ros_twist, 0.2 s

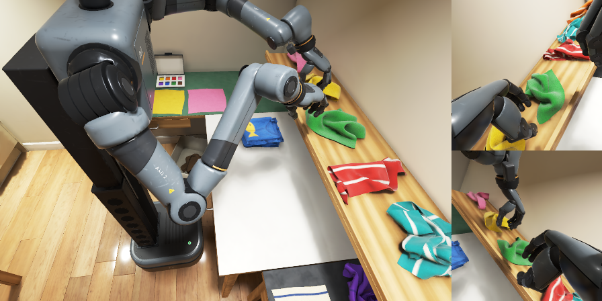R 558 -107 1304, 25 15 -96, 90 32 28, 29, tips 17 25 123, 26 70 124, 6 73 124, -15 75 121. L 659 46 1281, 3 -1 -100, -91 41 -3, 35, tips 17 -21 124, 26 -72 125, 6 -73 124, -15 -74 121. Base. Camera 242 -573 1721, 13 63 -77, 99 -14 5

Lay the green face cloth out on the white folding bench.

right_twist: {linear: {x: 0.128, y: -0.047, z: 0.001}, angular: {x: -0.08, y: 0.15, z: 0.32}}
right_gripper: {position: 0.038}
right_thumb: {thumb_x: 0.000, thumb_y: 0.000, thumb_z: 0.000}
right_index: {index_x: -0.001, index_y: 0.011, index_z: -0.002}
right_middle: {middle_x: 0.000, middle_y: 0.000, middle_z: 0.000}
right_ring: {ring_x: 0.000, ring_y: 0.000, ring_z: 0.000}
left_twist: {linear: {x: 0.023, y: -0.009, z: -0.025}, angular: {x: 0.00, y: 0.05, z: 0.00}}
left_gripper: {position: 0.037}
left_thumb: {thumb_x: 0.000, thumb_y: 0.000, thumb_z: 0.000}
left_index: {index_x: 0.000, index_y: 0.000, index_z: 0.000}
left_middle: {middle_x: 0.000, middle_y: 0.000, middle_z: 0.000}
left_ring: {ring_x: 0.000, ring_y: 0.000, ring_z: 0.000}
cmd_vel: {linear: {x: 0.000, y: 0.000}, angular: {z: 0.00}}
